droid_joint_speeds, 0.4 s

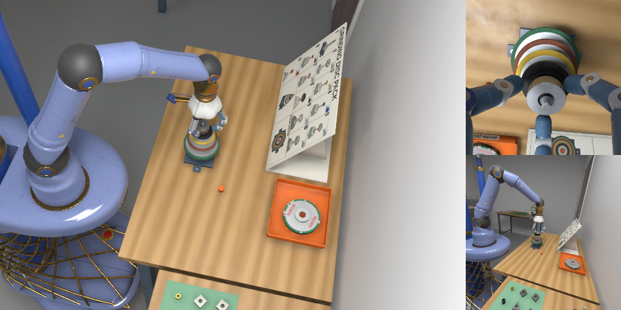R joints -19 18 17 106 -6 57 -28, 413 236 151, 0 0 -100, 40 92 0, 46, tips 0 -31 147, 27 16 146, -27 16 147. Torso joints 527. Base. Camera 559 -595 1402, -3 52 -86, 98 19 8

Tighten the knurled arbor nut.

[0.29, 0.04, 0.35, 0.00, -0.14, 0.01, -1.91, 0.68, 0.000, 0.000, 0.000, 0.000, 0.000, 0.000, 0.000, 0.000, 0.000, 0.000, 0.000, 0.000, 0.000]
